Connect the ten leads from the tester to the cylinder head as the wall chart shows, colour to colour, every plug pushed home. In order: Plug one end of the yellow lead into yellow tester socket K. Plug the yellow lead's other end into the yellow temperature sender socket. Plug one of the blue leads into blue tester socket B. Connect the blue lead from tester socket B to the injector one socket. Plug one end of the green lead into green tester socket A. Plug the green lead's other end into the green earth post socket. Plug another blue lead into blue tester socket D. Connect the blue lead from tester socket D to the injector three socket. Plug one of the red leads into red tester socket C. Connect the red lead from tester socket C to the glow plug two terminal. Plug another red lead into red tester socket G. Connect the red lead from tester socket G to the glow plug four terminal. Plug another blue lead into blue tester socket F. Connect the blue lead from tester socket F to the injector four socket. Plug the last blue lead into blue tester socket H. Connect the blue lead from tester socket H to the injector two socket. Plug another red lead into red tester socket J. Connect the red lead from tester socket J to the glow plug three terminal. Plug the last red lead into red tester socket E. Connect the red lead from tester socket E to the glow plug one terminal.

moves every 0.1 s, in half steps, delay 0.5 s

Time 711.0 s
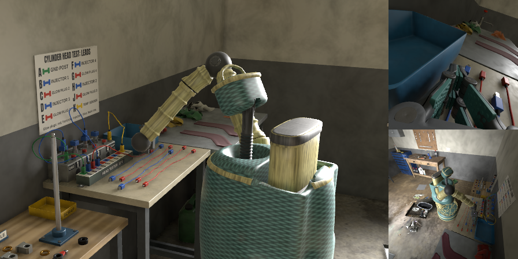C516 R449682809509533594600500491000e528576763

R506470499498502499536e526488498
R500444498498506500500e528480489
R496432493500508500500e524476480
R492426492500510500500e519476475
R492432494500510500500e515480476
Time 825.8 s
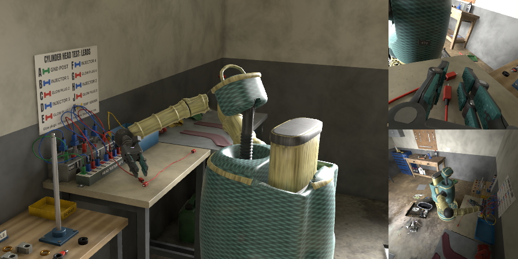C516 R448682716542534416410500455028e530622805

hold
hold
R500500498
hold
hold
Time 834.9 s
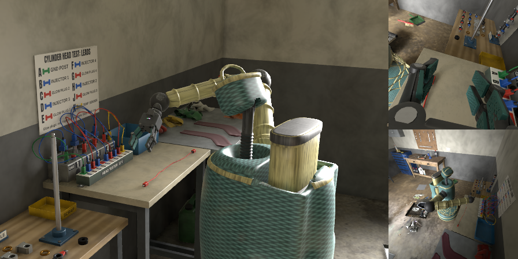C516 R449657719471559425407500536064e577603803

hold
R500502498
hold
R499502496
R497502497
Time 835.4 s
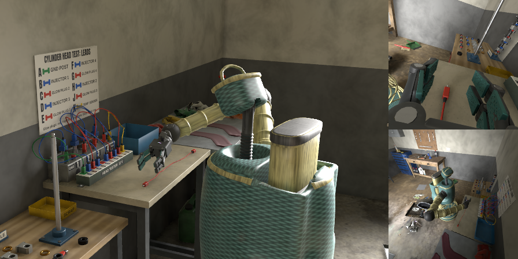C516 R457673710465534413407500537064e580623813

hold
hold
hold
R498512492500498500463
R496526484
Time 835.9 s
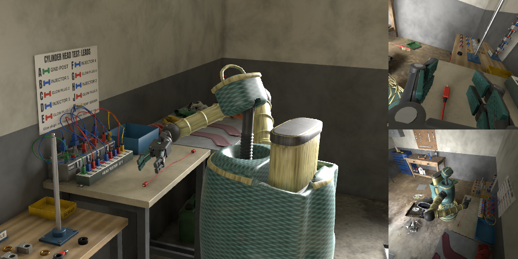C516 R457673710466534413407501537064e580623813

R495538487
R498542490500500502500
R499536496
R500526498
R500514498
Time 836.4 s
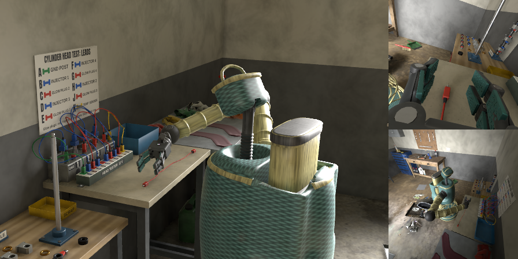C516 R456676708467534412407501536046e577623814

R500508498
hold
hold
R500498500500498500473
hold
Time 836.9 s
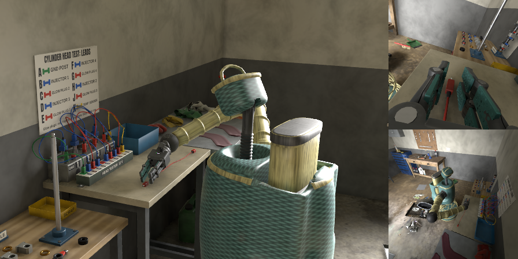C516 R456684707466534412407500536027e574627815

hold
R500500500
hold
hold
R498474500500500502500
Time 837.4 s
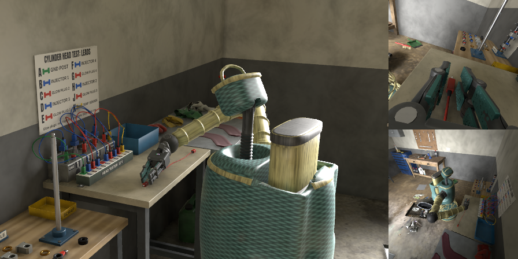C516 R456684707467534412406500535014e573627816

R497448503502498508500
R499446502506492523500e519506503
R498460500508486539500
R497466503509486547500
R499464502512488551500
R498462500514490550500
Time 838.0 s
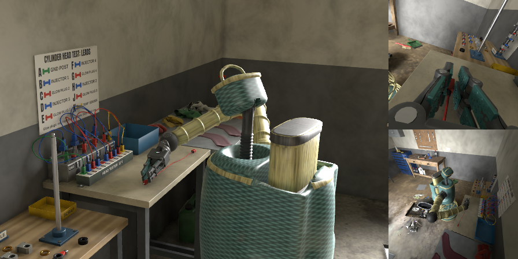C516 R456681707467534412406498535013e574627815

R497462503514492548500
R493464506516494548500
R492464510518498549500
R486466518522500546500e518520506
R480470521525502545500e513512503
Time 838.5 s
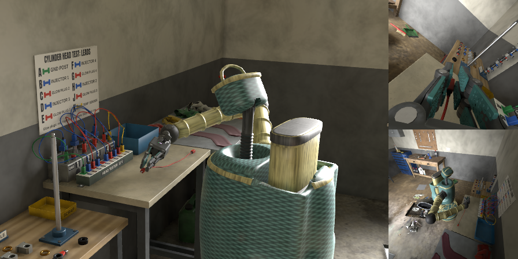C516 R455668708464529411413455521013e579633818

R472480529529504542500
R470490536532506538500
R466500539537510532500
R462506538542512527500
R461510532546510518500
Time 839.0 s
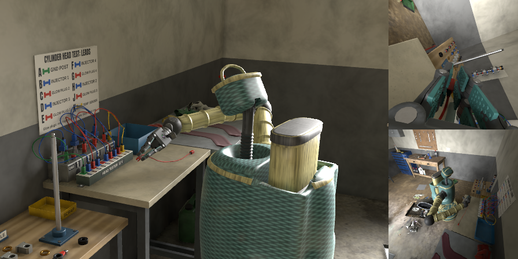C516 R452660711455527415438422508013e583637819

R458512529550510510500
R457512527552510502500
R457510525554508495500
R460512520553506491500e458352403
R462512520552504487500e450362395
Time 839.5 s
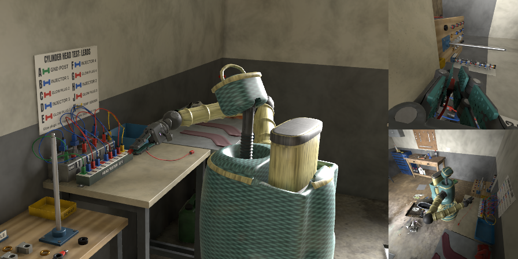C516 R443659721440536429466408482013e585632817

R465512519552502483500e442374391
R465510517553500481500e434388391
R467510516551496479500e429406394
R468510514548494478500e423422397
R470510513548492476500e423438404
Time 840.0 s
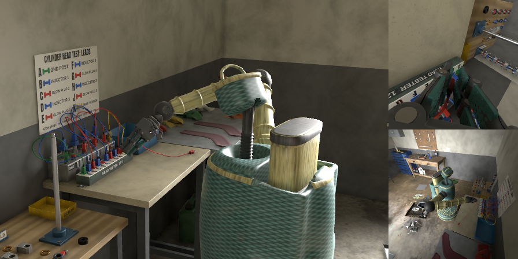C516 R432662728437564455464426444013e577599800

R468512514547490474500
R466512514543488475500
R463514515538488478500
R459518516521492487500
R459522516e449510492
